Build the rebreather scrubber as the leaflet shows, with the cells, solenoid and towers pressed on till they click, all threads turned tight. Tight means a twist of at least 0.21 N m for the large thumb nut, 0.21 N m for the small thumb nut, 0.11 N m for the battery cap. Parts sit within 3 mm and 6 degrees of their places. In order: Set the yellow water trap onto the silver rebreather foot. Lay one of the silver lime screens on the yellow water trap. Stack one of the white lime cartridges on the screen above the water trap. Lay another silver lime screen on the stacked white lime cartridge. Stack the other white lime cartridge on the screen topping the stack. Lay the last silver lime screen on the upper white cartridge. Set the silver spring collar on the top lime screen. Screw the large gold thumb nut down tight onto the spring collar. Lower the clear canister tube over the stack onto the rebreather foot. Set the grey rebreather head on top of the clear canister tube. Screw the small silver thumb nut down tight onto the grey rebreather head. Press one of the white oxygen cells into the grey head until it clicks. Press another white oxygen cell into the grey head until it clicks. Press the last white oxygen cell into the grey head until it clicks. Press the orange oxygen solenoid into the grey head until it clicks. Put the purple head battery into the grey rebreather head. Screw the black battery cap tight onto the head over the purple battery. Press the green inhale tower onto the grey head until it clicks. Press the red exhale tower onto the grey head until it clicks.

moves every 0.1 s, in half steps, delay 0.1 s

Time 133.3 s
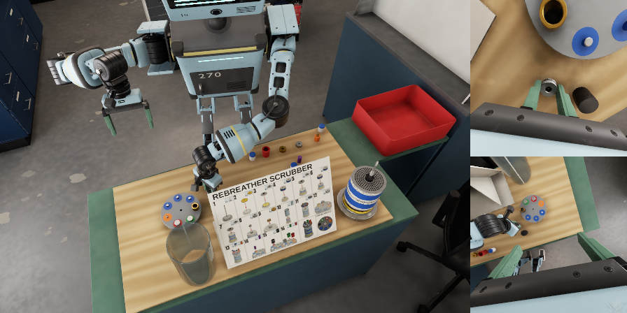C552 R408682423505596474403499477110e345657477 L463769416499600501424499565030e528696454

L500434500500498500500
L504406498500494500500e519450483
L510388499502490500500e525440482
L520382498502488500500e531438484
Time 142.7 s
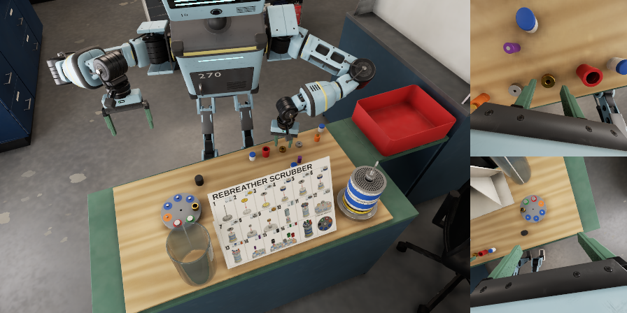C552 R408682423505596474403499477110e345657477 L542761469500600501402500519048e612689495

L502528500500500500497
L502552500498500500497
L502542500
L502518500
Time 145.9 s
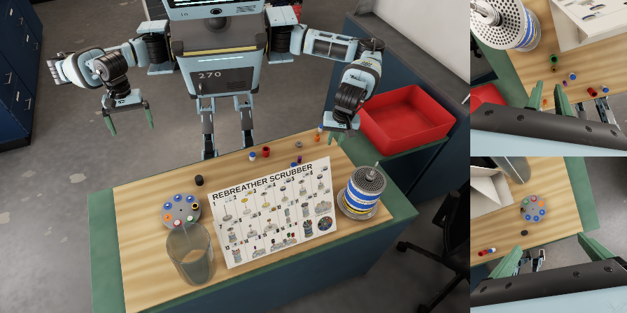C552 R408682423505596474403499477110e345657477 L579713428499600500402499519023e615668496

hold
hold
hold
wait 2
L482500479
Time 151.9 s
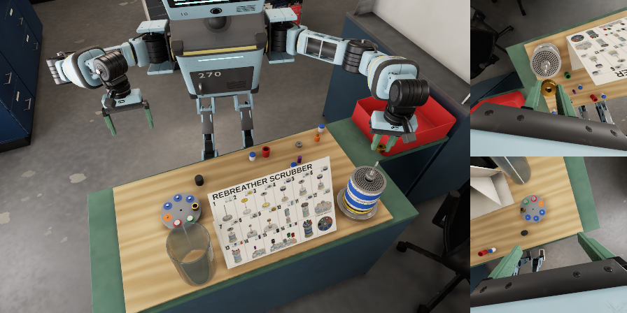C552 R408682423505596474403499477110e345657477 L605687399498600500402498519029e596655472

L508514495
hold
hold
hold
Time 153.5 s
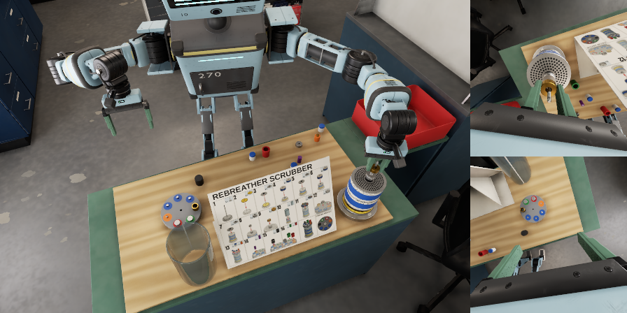C552 R408682423505596474403499477110e345657477 L606712398499600499402499518029e600666475

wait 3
L500502502
L500506502
L500508500
L500510500
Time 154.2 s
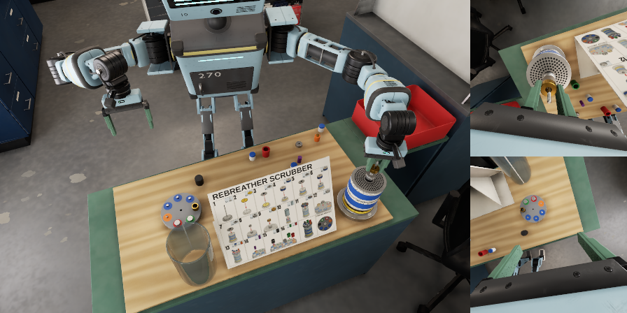C552 R408682423505596474403499477110e345657477 L606713398499600499402499518029e600667475

L500512500
L502510500
L500510500
L500512500
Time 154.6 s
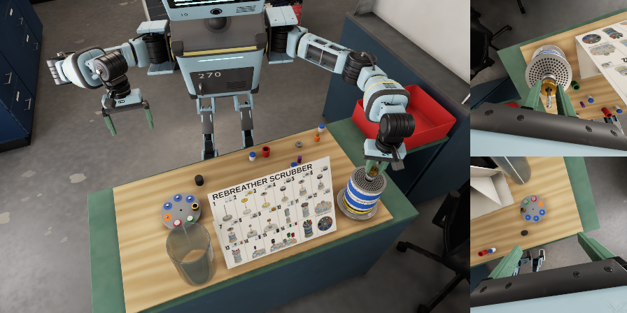C552 R408682423505596474403499477110e345657477 L606715398499600499402499518029e601668475

L500512500
L502510500
L502514500
L500500500
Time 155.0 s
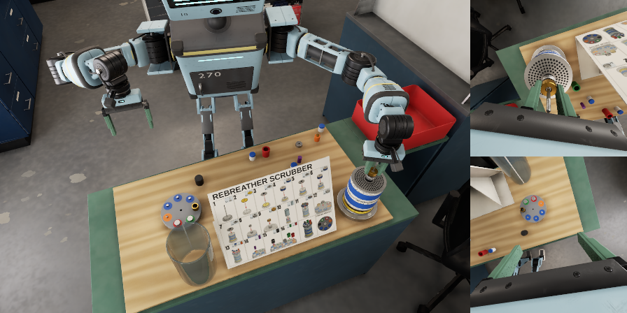C552 R408682423505596474403499477110e345657477 L606717398499600499402499518029e601668475

L502500500
hold
hold
hold
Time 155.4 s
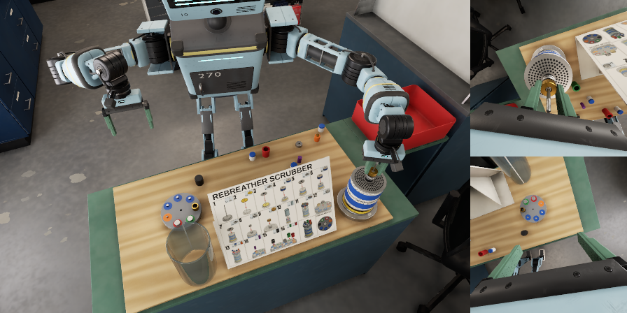C552 R408682423505596474403499477110e345657477 L606717398499600499402499518029e601668475

hold
L502500500500544500500
L502500502500588500500
L502500502500602500500
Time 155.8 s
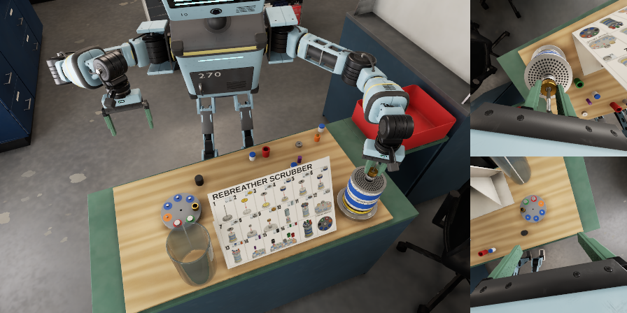C552 R408682423505596474403499477110e345657477 L606717398499600499413500549029e601669475

L502500502500604500500
L502500502500604500500e502494502
L502500502502604500500
L502500502500604500500
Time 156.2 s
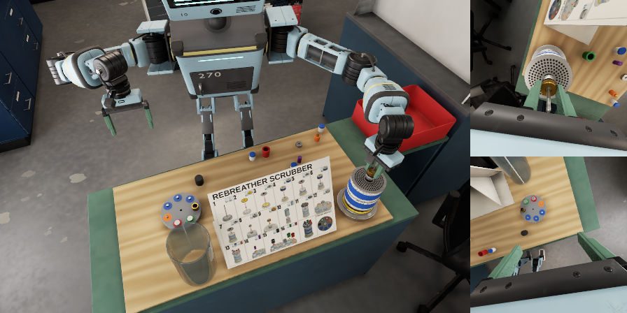C552 R408682423505596474403499477110e345657477 L606717398499600499472500596029e601668475

L502500502500604502500
L502500502502604500500
L502500502500604500500e500494500
L502500502500604500500
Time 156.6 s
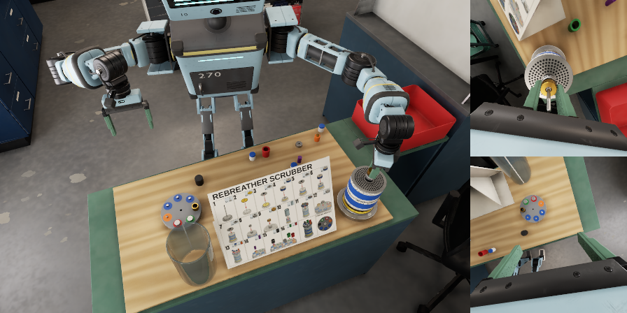C552 R408682423505596474403499477110e345657477 L606717398498600499547501588029e601668475

L504500502500606500500
L504500502500604500500
L504500502500596500500
L504500502500562500500
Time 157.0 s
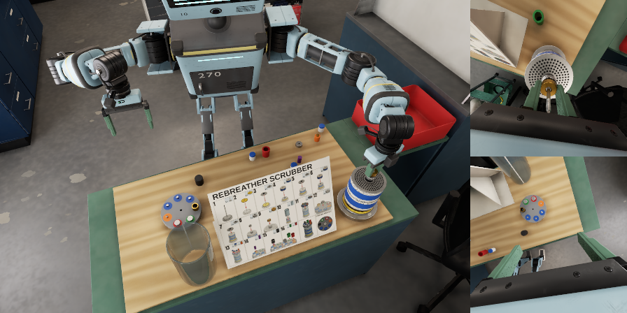C552 R408682423505596474403499477110e345657477 L606717398498600500595502531029e600668475

hold
hold
hold
L500500500500500500500
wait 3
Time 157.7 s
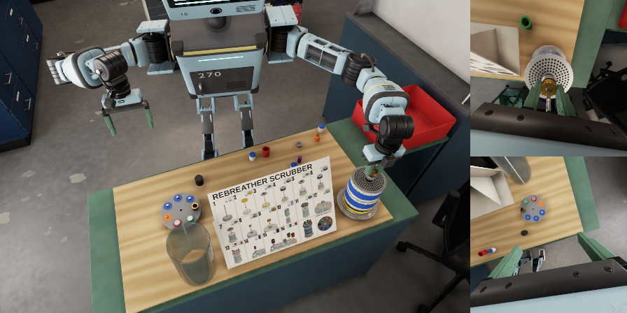C552 R408682423505596474403499477110e345657477 L606717398499600500598501521029e600669475

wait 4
L502500500500454500510
L502500500500408500509
L502502500500392500500
L500502502502390500500e500498500
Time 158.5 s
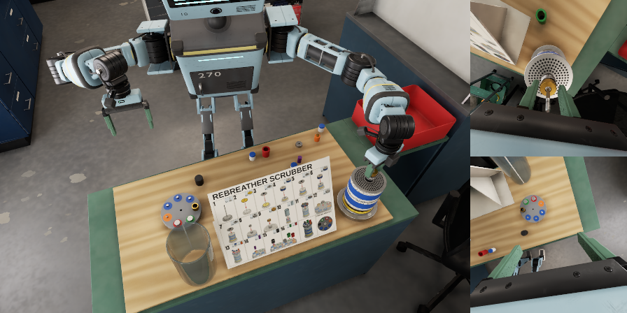C552 R408682423505596474403499477110e345657477 L606717398498600499573502569038e600669475

L500500502502390500500
L500498500500390500500
L500500500500390498500
L500500500502390498500
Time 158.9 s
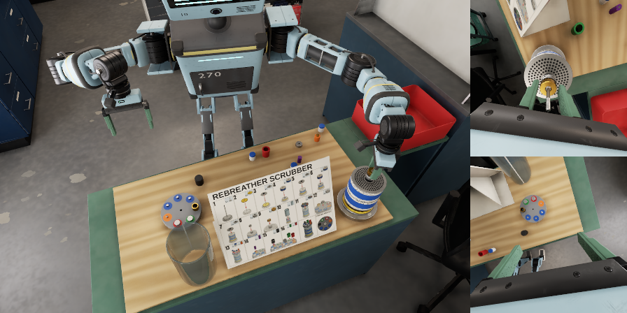C552 R408682423505596474403499477110e345657477 L606717399498600500498500600038e601670475

L498500500500390500500e500500498
L498500498500390500500
L500500500500390500500
L500502500500390500500e502498502
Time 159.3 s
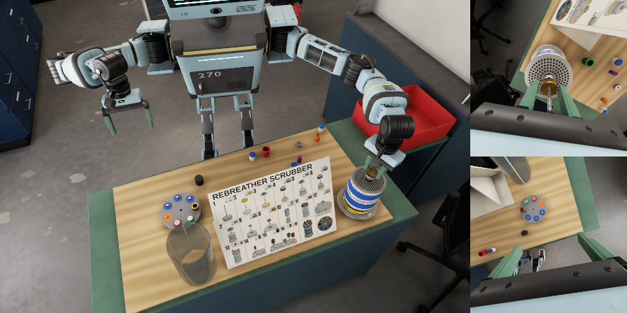C552 R408682423505596474403499477110e345657477 L606717398498600500432499574038e600670475

L502500500500390500500
L500498500502390500500
L500500500502390500500
L500500500500392500500
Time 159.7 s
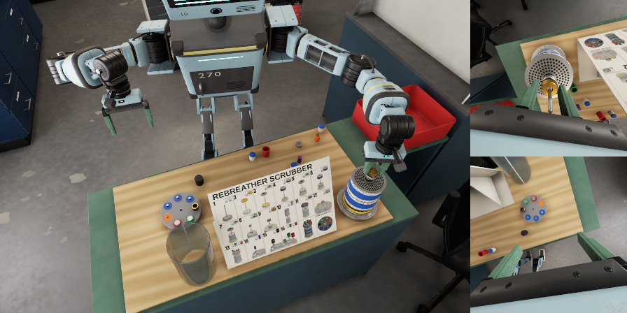C552 R408682423505596474403499477110e345657477 L606717398498600500401498489038e600670474

L500500500500392500500e502498502
L500500500500390500500
L500500500502390498500
L500502500502390500500
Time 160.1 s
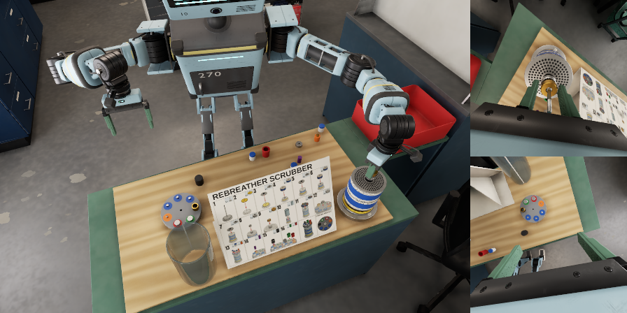C552 R408682423505596474403499477110e345657477 L606717398499600500440499420038e600671474

L500500500500390500500e502498502
L500500502500390500500
L500498500500390500500
L500502500500390500500
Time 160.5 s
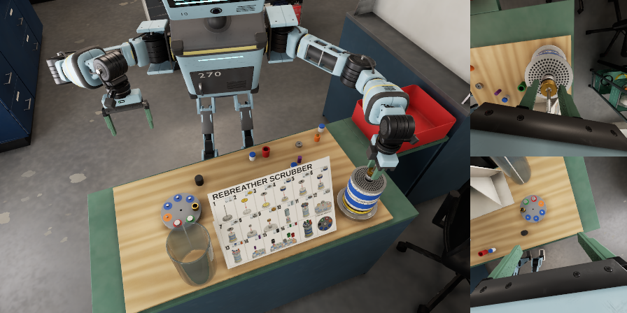C552 R408682423505596474403499477110e345657477 L606717398498600500519500402038e600671474

L500502500502390498500e498500498
L500500500502390498500
L500498500500390500500
L500500500500400500500
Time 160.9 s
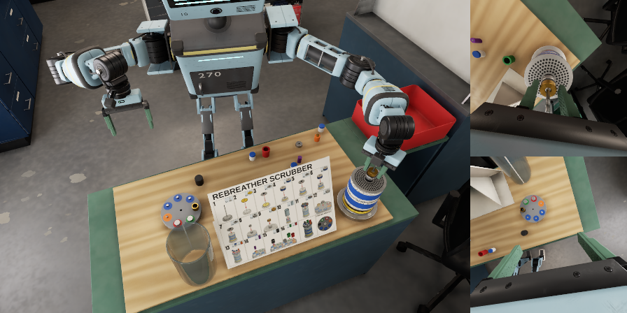C552 R408682423505596474403499477110e345657477 L606717398498600500580501440038e600671474

L500500500500436500500
hold
hold
hold
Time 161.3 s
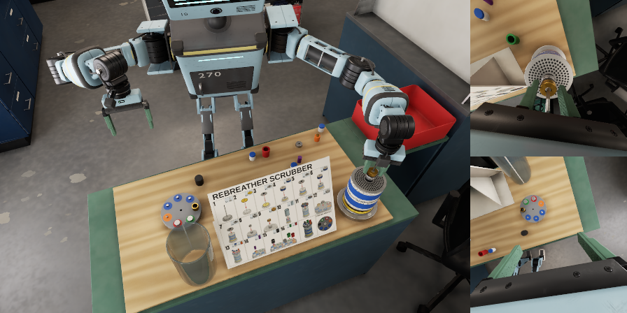C552 R408682423505596474403499477110e345657477 L606717398498600500597502474038e600672474

L500500500500546500486e500492498
L498500500500592500500
L500498500498608500500
L500498500500608500500
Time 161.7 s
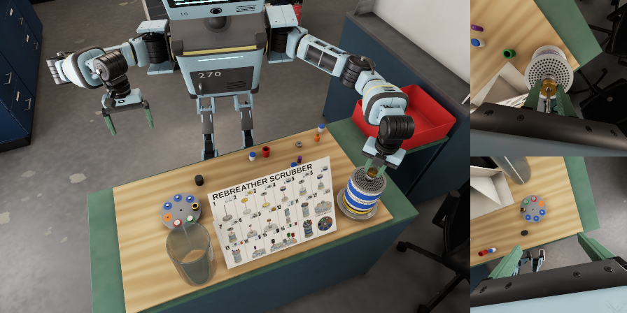C552 R408682423505596474403499477110e345657477 L606717398498600500576501435029e600671474

L500498500500610500492e500492500
L500498500500610500500
L500498500500610502500
L500498500500610502500
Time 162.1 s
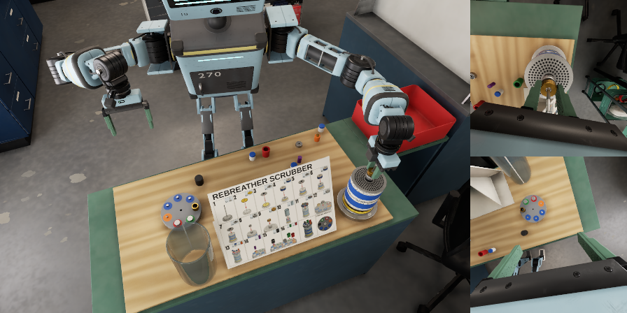C552 R408682423505596474403499477110e345657477 L606717398499600500504500400029e600671474

L500498500498608502500
L500498500498608500500e504494504
L500498500500610500500
L500498500500610500500
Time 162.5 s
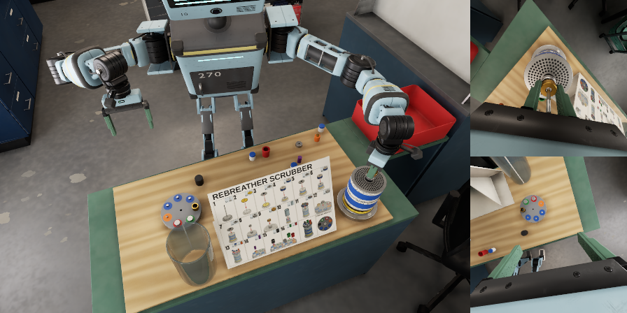C552 R408682423505596474403499477110e345657477 L606717398498600500422499437029e600670474

L500498500500608500500
L500498502500610502500
L500498502500610502500e502492502
L500498500500610502500
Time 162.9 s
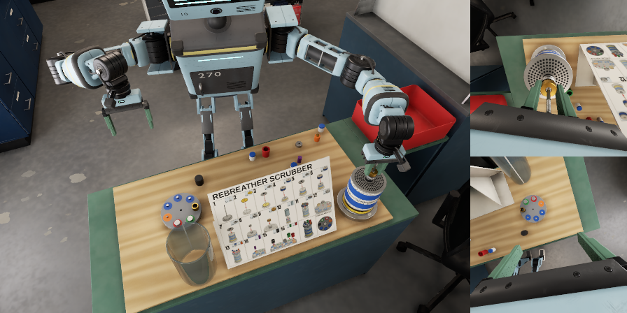C552 R408682423505596474403499477110e345657477 L606717398498600500401498514029e600670474

L500498500498610502500
L500498500498610502500
L500498500500608500500
L500498500500610500500e500492502
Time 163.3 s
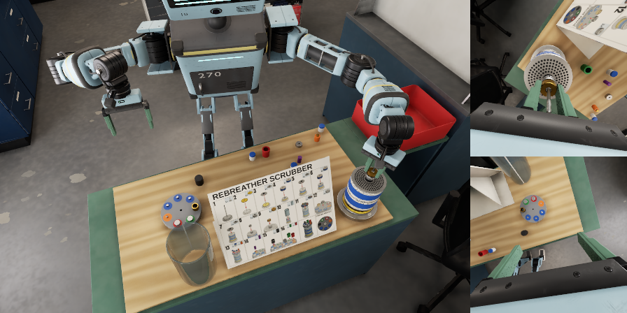C552 R408682423505596474403499477110e345657477 L606717398498600500435499576029e600670475

L500498500500610500500
L500498500500610500500
L500498500500610502500
L500498500500610502500
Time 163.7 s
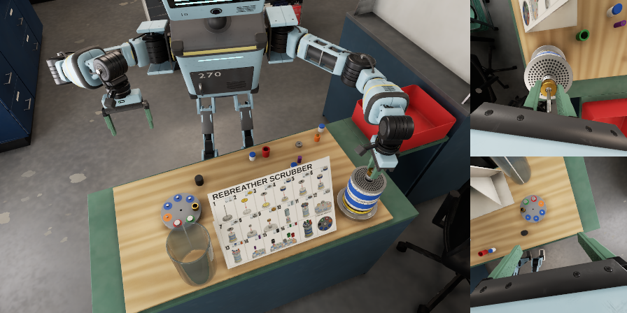C552 R408682423505596474403499477110e345657477 L606717398498600500512500599029e600669474

L500498500498610500500
L500498500498608500500e502494500
L500498500500610500500
L500498500500602502500
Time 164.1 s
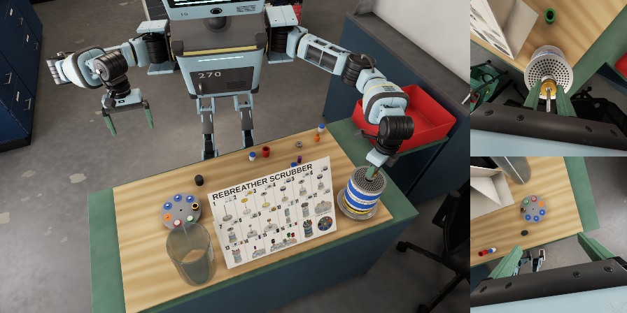C552 R408682423505596474403499477110e345657477 L606717398499600500587501550029e600669474

L500498500498564502500
L500498500498524500500
hold
hold
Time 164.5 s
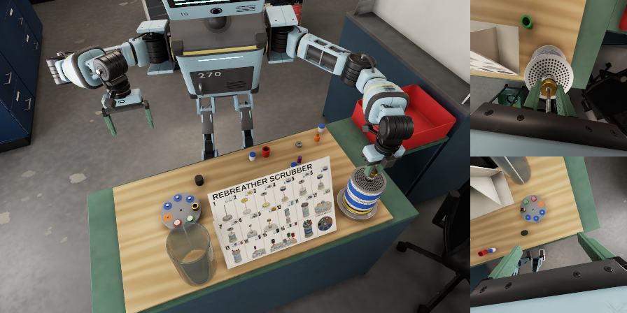C552 R408682423505596474403499477110e345657477 L606717398499600500597501523029e600669475

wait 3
L500496500
hold
hold
L500496500500450500510
L500496500500400500509e500494500
L500496500500384500500
L502500500502384500500
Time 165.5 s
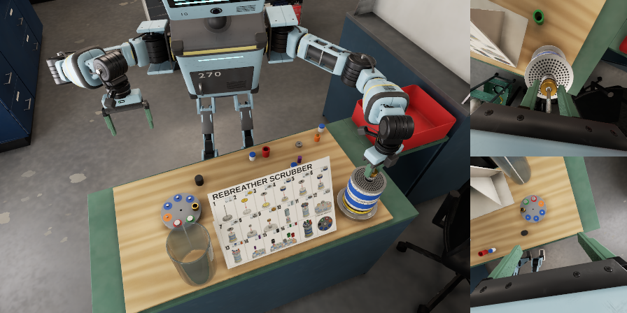C552 R408682423505596474403499477110e345656477 L606716398498600499576502565038e600669475

L500504500502382500500
L500502500500382500500e504500504
L500500502500382498500
L500498502502382498500
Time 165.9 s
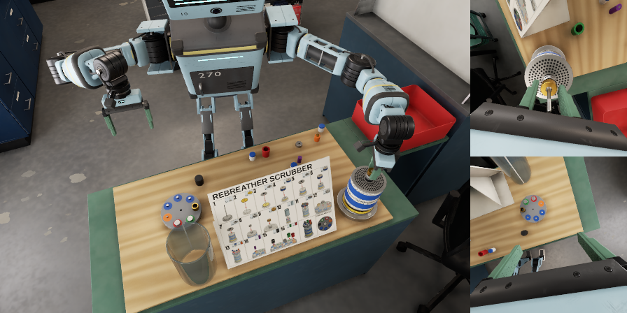C552 R408682423505596474403499477110e345657477 L606717398498600499498501600038e601669475

L498500500502382500500
L500502500500382500500e502498502
L500500500500384500500
L500498500500382500500
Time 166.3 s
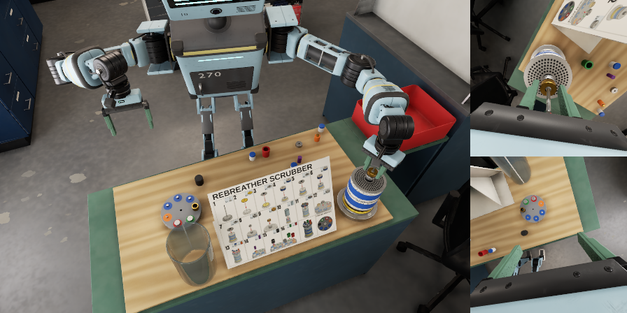C552 R408682423505596474403499477110e345657477 L606717398498600500421499561038e600669475

L500502500502382500500
L500500500502382500500e498498500
L500500500500382498500
L500498500500384498500
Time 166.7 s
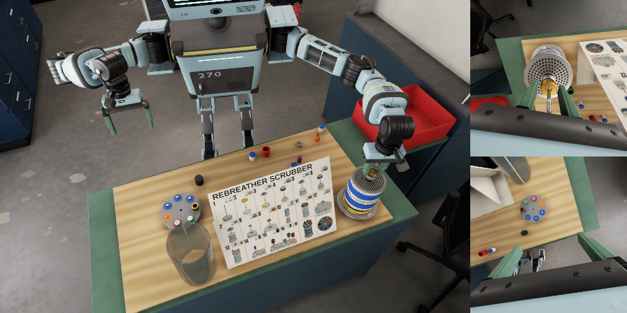C552 R408682423505596474403499477110e345656477 L606717398498600500403498477038e600670475

L500500500500382500500
L500500500500382500500e500502498
L500502500500382500500
L500500500500382500500
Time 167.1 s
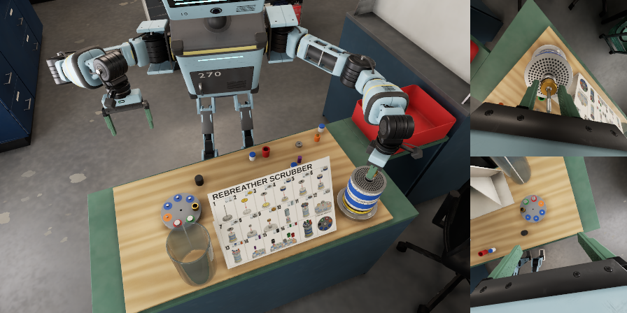C552 R408682423505596474403499477110e345656477 L606717398498600500457499410038e600671474

L500500500500384500500e502498502
L500500500500384500500
L500500500500382500500
L500500500502382500500
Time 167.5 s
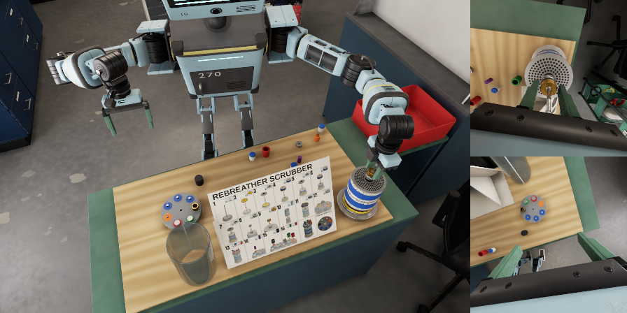C552 R408682423505596474403499477110e345657477 L606717398498600499532500405038e600671475

L500500500502382500500e498498498
L500500500500390498500
L500498500500432498500
L500500500500476500500
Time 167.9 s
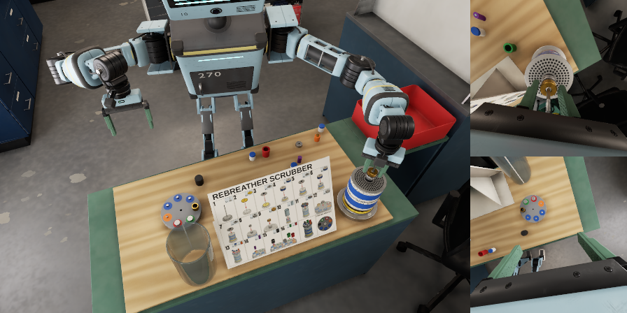C552 R408682423505596474403499477110e345657477 L606717398499600500595501470038e600671474

hold
hold
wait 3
L500502500
hold
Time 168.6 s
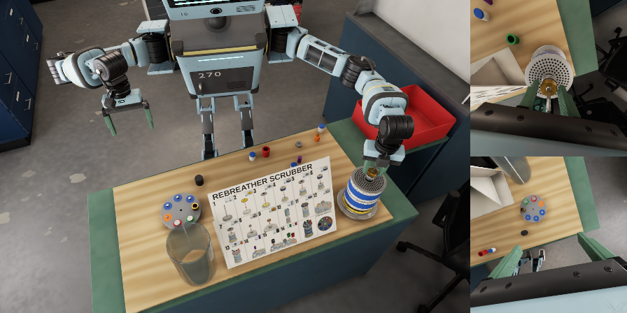C552 R408682423505596474403499477110e345657477 L606717398498600500597501474038e600672474

hold
hold
L500500500500546500486
L502500500500592500500
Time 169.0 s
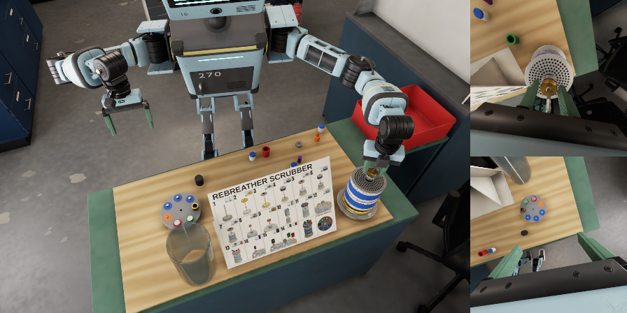C552 R408682423505596474403499477110e345657477 L606717398499600500592501461034e600672474

L500500500500608500500
L500500500500610502500e500492500
L500500500500610502500
L500500500500610500492
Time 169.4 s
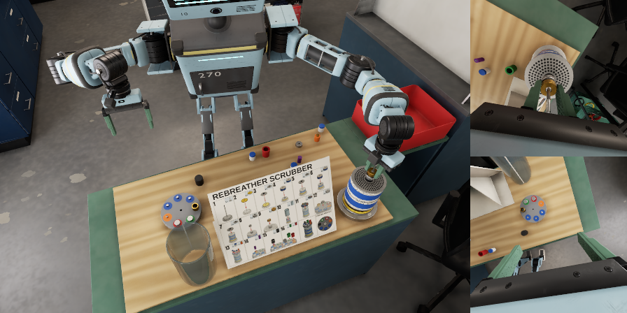C552 R408682423505596474403499477110e345656477 L606717398498600500534500406029e600671474

L500500500500610500500
L500500500500608502500
L500500500500608502500e502494504
L500500500498610500500
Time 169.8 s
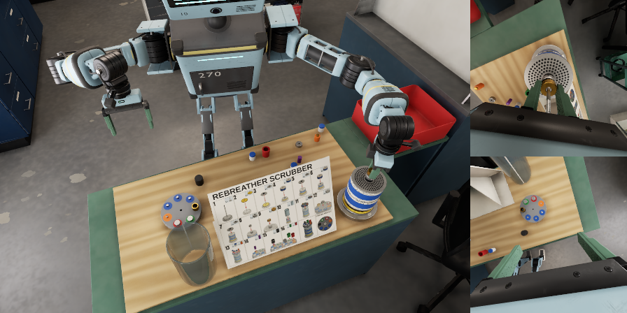C552 R408682423505596474403499477110e345657477 L606717398498600500454499411029e600670474

L500500500498610500500
L500500500500610502500
L500500500500610502500
L500500500500610502500e500494504
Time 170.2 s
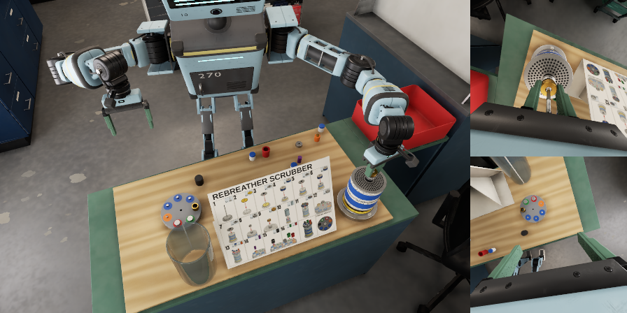C552 R408682423505596474403499477110e345657477 L606717398499600500403499474029e600671474

L500500502498610502500
L500500502498610502500
L500500502500610502500
L500500500500608500500
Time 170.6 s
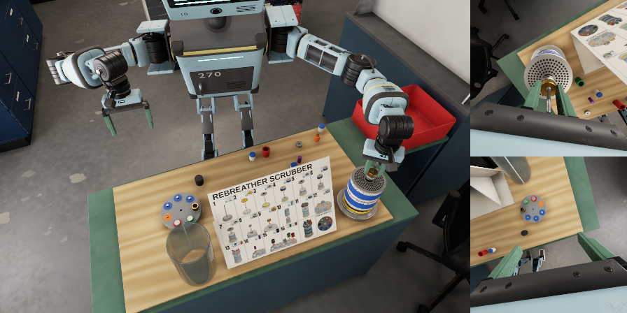C552 R408682423505596474403499477110e345657477 L606717398498600499415499553029e600670475

L500500500500610500500e498496496
L500500502500610500500
L500500502500608500500
L500500502500610500500e502494502
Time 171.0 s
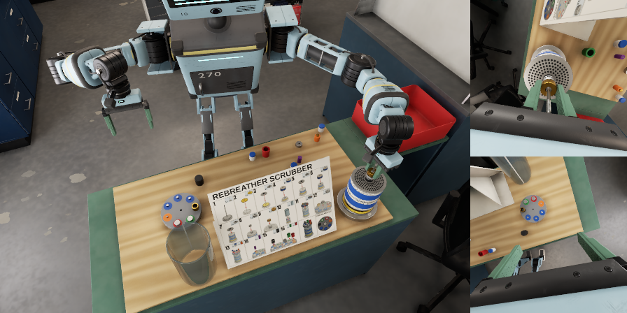C552 R408682423505596474403499477110e345657477 L606717398498600500482500598029e600670475

L500500500500610500500
L500500500500610500500
L500500500500610500500
L502500502500608500500
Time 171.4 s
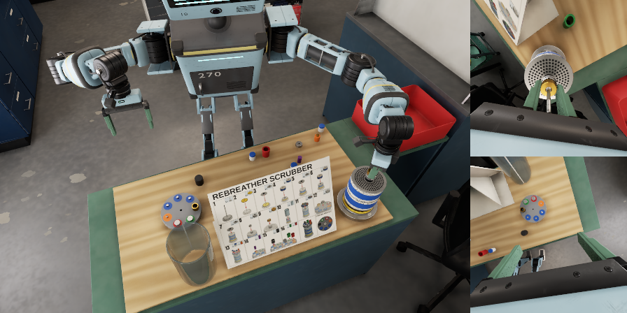C552 R408682423505596474403499477110e345657477 L606717398499600500560501580029e600669475

L500500502500610502500e502494502
L500500500500604502500
L500500500500564502500
L500500500500522500500
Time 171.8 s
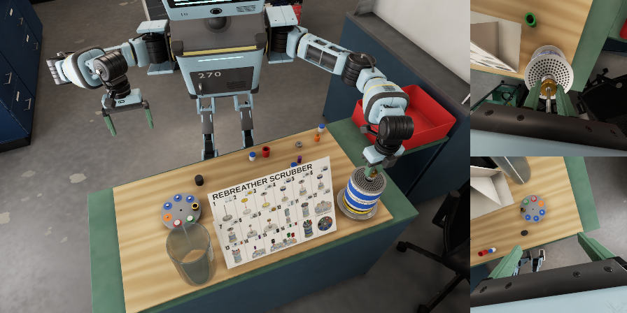C552 R408682423505596474403499477110e345657477 L606717398499600500597501524029e600669475

hold
hold
L500500500500454500510
L500500500500408500508
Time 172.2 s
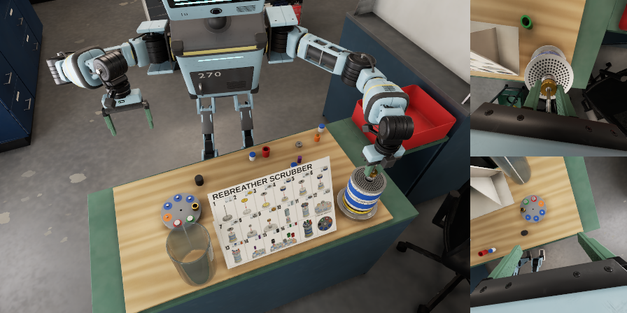C552 R408682423505596474403499477110e345657477 L606717398499600500594501535032e600669475

L500500500500392500500
L500500500500390500500e502496504
L500500500500390500500
L500500500500392500500
